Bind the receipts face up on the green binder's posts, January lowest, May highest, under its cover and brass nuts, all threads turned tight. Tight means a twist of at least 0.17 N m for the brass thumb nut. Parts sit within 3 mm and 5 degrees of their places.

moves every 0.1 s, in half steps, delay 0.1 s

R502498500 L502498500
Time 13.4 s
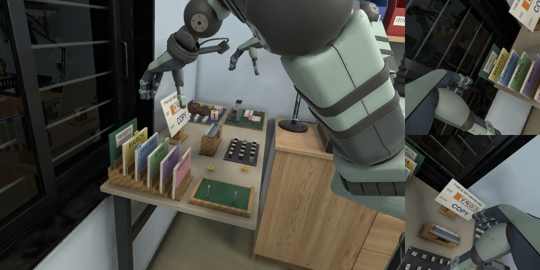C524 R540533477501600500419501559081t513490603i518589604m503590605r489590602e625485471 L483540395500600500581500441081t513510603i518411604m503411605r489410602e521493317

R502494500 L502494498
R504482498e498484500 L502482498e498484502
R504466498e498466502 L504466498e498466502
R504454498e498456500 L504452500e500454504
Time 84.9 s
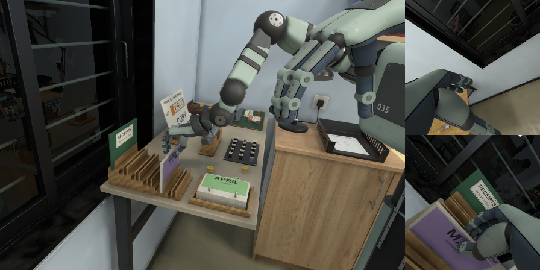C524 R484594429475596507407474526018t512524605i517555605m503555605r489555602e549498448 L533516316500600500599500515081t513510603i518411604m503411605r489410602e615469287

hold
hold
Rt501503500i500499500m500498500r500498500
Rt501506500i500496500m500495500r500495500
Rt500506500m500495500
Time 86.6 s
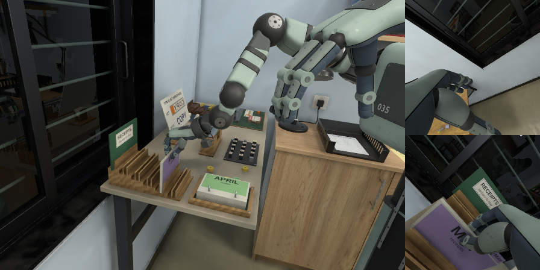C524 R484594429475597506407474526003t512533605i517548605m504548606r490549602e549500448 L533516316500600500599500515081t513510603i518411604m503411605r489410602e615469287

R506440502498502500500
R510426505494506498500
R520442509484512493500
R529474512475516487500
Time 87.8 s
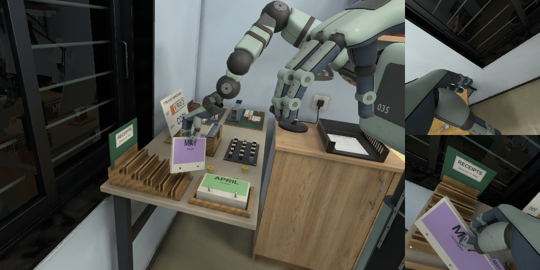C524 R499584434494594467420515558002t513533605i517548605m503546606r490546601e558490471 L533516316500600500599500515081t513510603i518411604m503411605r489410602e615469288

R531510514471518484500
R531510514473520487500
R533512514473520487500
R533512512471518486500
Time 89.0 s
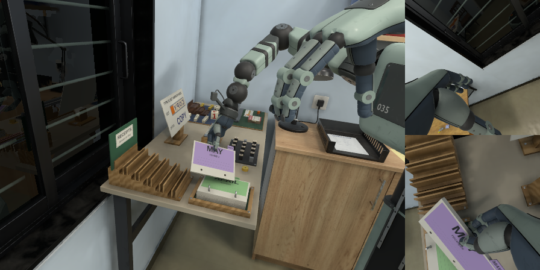C524 R519593439493557418461574555002t513532605i517547605m504546605r490546601e574505500 L533516316500600500599500515081t513510603i518411604m503411605r489410602e615469288

R532522506471520486500
R534526504473520487500
R534526502473518487500
R532526502471518484500
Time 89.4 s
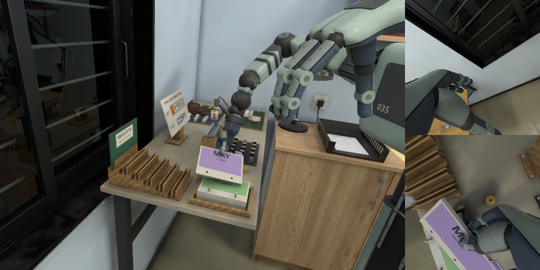C524 R525597440485540409477588542002t513532605i517547605m504546605r490546601e581512506 L533516316500600500599500515081t513510603i518411604m503411605r489410602e615469288

R532528502471520484500
R530528500473518487500
R526520499478514491500
R518512501484510493500
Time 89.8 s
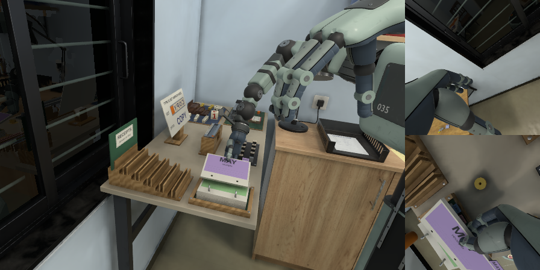C524 R531603440476522406492596525002t513532605i517547605m504546605r490546601e586518510 L533516316500600500599500515081t513510603i518411604m503411605r489410602e615469288

R512506501
hold
R502498498500500500500
hold
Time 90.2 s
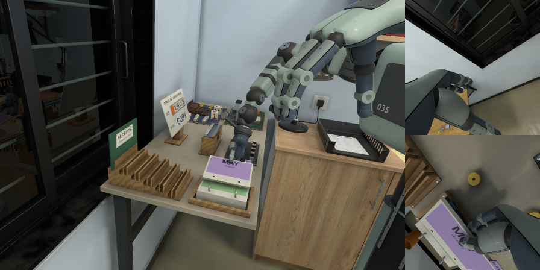C524 R533604440473518405495598520002t513532605i517547605m504546605r490546601e588520510 L533516316500600500599500515081t513510603i518411604m503411605r489410602e615469288

hold
R500494492494502502500t499520492i500492497
R499492482488502503500
R495492474486502505500
R494492468488502505500
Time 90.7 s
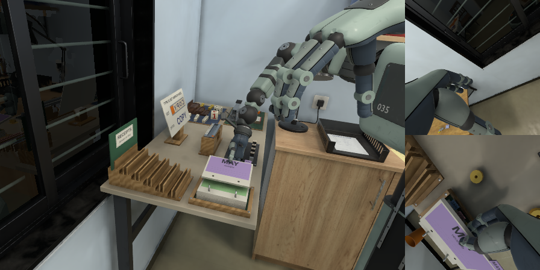C524 R533603438472514405494599516002t513532605i518547605m504546605r490546601e587520510 L533516316500600500599500515081t513510603i518411604m503411605r489410602e615469288

R494496466492502502500
R494500464
R494500468
R495500474
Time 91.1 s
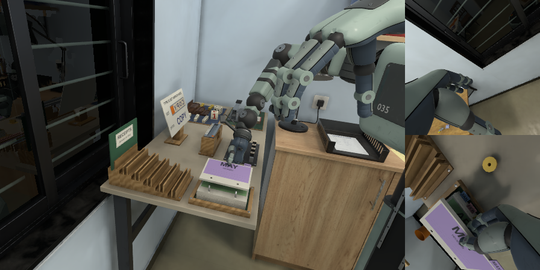C524 R531603431471508405493599510002t513532605i518547605m504546605r490546601e582521507 L533516316500600500599500515081t513510603i518411604m503411605r489410602e615469288

R499500484
hold
R502498500
hold
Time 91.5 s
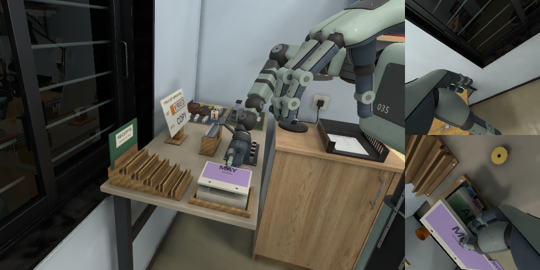C524 R530603427471508405493599510002t513532605i518547605m504546605r490546601e579522505 L533516316500600500599500515081t513510603i518411604m503411605r489410602e615469288

hold
R502500502
hold
R502502502
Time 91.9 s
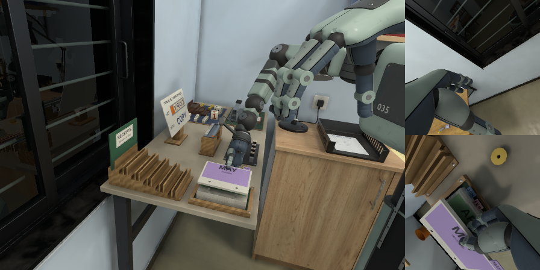C524 R530603428471508405493599510002t513532605i518547605m504546605r490546601e579522505 L533516316500600500599500515081t513510603i518411604m503411605r489410602e615469288

R502504500498500500500
R502506500
R502508500
R502506498502500500500
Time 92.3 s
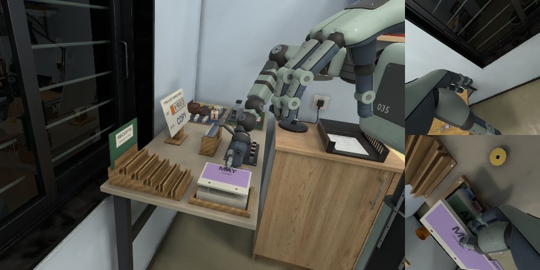C524 R530605428471507405493599510002t513532605i518547605m504546605r490546601e579522505 L533516316500600500599500515081t513510603i518411604m503411605r489410602e615469288

R502504498504500498500
R502502500510502497500
R502500500516502495500
R502498498520500495500
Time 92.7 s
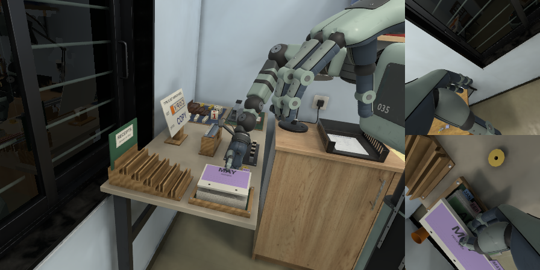C524 R530605428470513405495599515002t513532605i518547605m504546605r490545601e578522504 L533516316500600500599500515081t513510603i518411604m503411605r489410602e615469288

R502498500520500495500
R502496500520500495500r500498499
R502496500520500495500e485488487
R504496498518500495500
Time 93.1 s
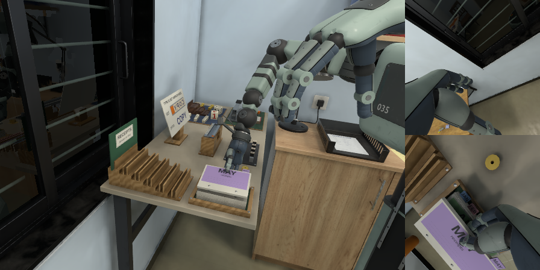C524 R529606428472528408499595530002t513533605i518548605m504546605r490546601e575518503 L533516316500600500599500515081t513510603i518411604m503411605r489410602e615469288

R504498500516500495500
R502498500
R502498500504500500500
Rt499518493
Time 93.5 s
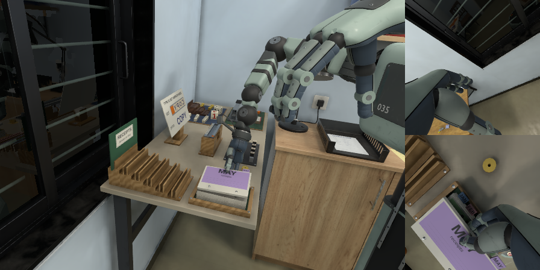C524 R530606428472537411501592538002t513533605i518548605m504546605r490546601e573515501 L533516316500600500599500515081t513510603i518411604m503411605r489410602e615469288

hold
Rt500522491i499488496m500492496
R502500500504500500500t502532483i498482492m500489494r500497499
R502500500510500501500t502534482i498481491m500488494r501496498
R504498498516500501500t502534481i497480490
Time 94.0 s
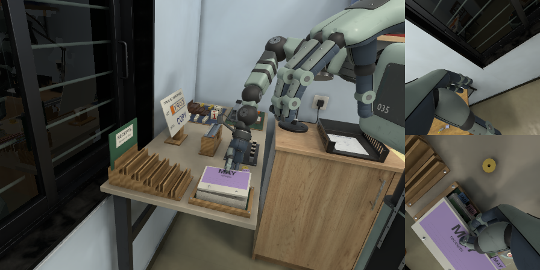C524 R530606428472538412501592539001t513533605i519548606m503546605r490546601e572515500 L533516316500600500599500515081t513510603i518411604m503411605r489410602e615469288

R504500498518500503500
R504500500516498503500t502533481
R504500500512500501500t501526487i498485493m503491495r500497499
Rt500509497i499495498m501497499r500499500
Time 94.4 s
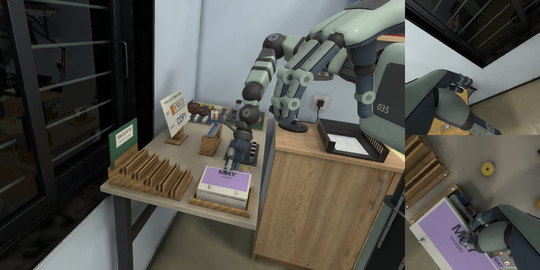C524 R530606428472547416499587549001t513534605i519548606m500546605r490546601e569513497 L533516316500600500599500515081t513510603i518411604m503411605r489410602e615469288

Rt500499500i500501500m499500500r500501500
Rm499500500
Rm500501500
Rt500500499i500500499m500501499r500501500
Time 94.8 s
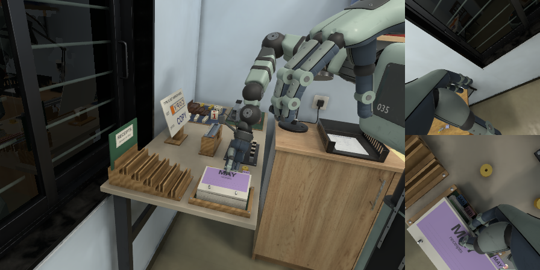C524 R530607428472550418500586552005t514532605i519550606m500547606r490547602e568512496 L533516316500600500599500515081t513510603i518411604m503411605r489410602e615469288

Rt499498500i500502500m500503499r500503500
Rt499494499i500505499m500505499r500505500
Ri499505499m501504499r500506500
Rt499497500i499503500m501502500
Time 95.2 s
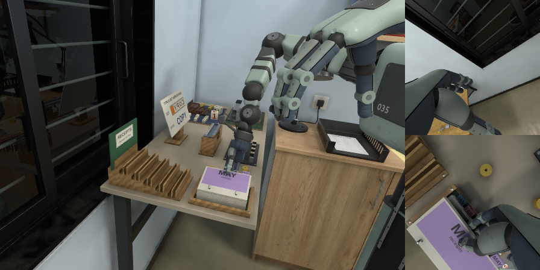C524 R530607428472550418500586552010t513529605i519553606m500550605r489550602e568512496 L533516316500600500599500515081t513510603i518411604m503411605r489410602e615469288

Ri499500500m502501500r500502501
Rt500501500
R502498502i500497500m502499500
R503498510i500498500m502499500
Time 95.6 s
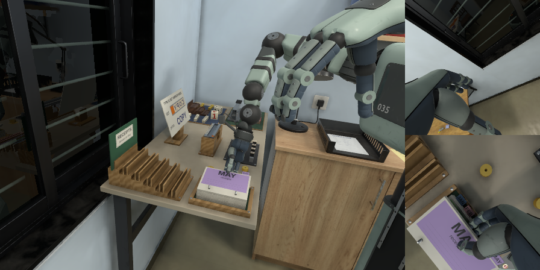C524 R530606428472550418500586552016t513526605i518555605m502553605r490552602e568512496 L533516316500600500599500515081t513510603i518411604m503411605r489410602e615469288

R507498518r500502500
R509498524i500499500m500499500
R509494528502498502500t500497500i500502500m499502500r500504500
R503472526510490505500r500502500
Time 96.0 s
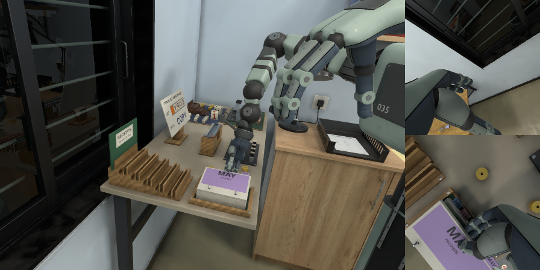C524 R531606431472550418500586552014t513527604i518554605m504552605r489554602e571512499 L533516316500600500599500515081t513510603i518411604m503411605r489410602e615469288

R495452524518484507500i500501500r500501500
R477446517524480509500i500499500r500499500
R459450510525476511500i500499500
R444454505525476513500
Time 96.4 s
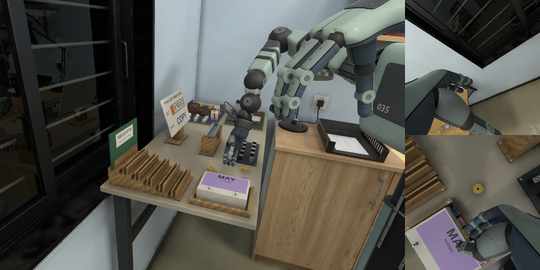C524 R529599437478557421490579560018t513524605i518555605m503554605r489556602e573506500 L533516316500600500599500515081t513510603i518411604m503411605r489410602e615469288

R438460505525476513500
R438462505525476511500
R438462505527476511500
R440462505527476513500
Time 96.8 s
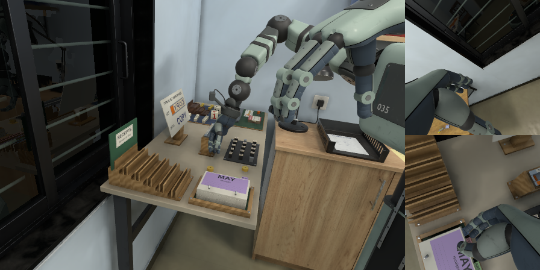C524 R516590438486570430471565571018t513524604i518555605m503554605r489555602e568497491 L532516316500600500599500515081t513510603i518411604m503411605r489410602e615469288

R440462503525476513500
R440464503525476511500
R438464503525476511500e478484453
R438468503525478513500
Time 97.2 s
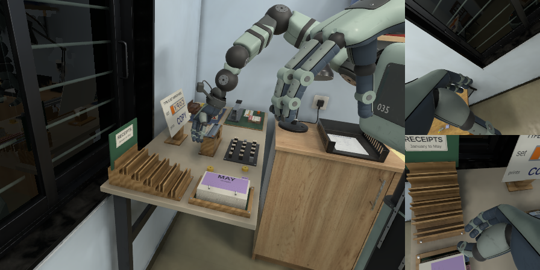C524 R503583439491581443453547575018t513524604i518555605m503554605r489555602e563491481 L533516316500600500599500515081t513510603i518411604m503411605r489410602e615469288

R440472503525478513500
R440472501525476513500
R440474499525476511500
R438476499525476511500
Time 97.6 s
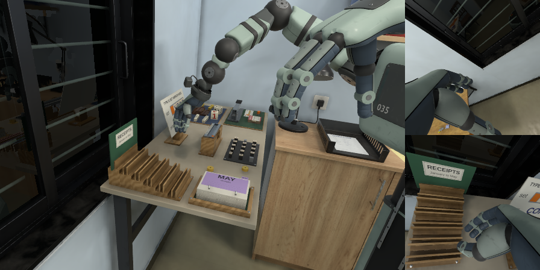C524 R489577441492590458436528572018t513524604i518555605m503554605r489555602e559488471 L533516316500600500599500515081t513510603i518411604m503411605r489410602e615469288

R440480501525476513500
R440482499525476513500
R438484499525476513500
R438488497525476513500
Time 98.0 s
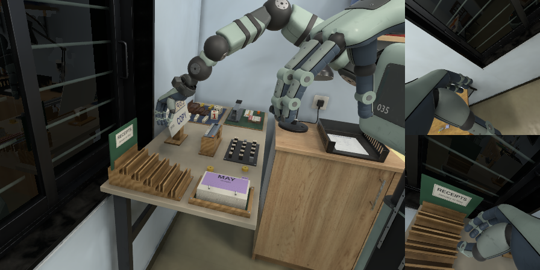C524 R475573441490596474422509562018t513524604i518555605m503554605r489555602e555489460 L533516316500600500599500515081t513510603i518411604m503411605r489410602e615469288

R440488497525476513500
R440490495525476513500
R438494495525478513500
R440496495525478513500
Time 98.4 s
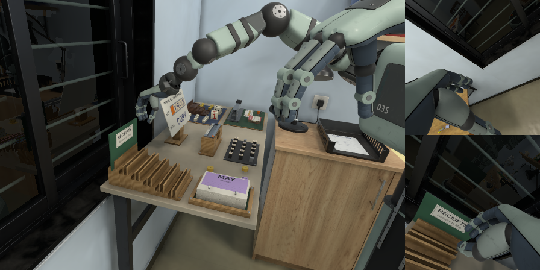C524 R461571441485598490412491547018t513524604i518555605m503554605r489555602e551494450 L533516316500600500599500515081t513510603i518411604m503411605r489410602e615469288

R444496495523478511500
R454498496520482509500
R470498498514486509500
R486498499
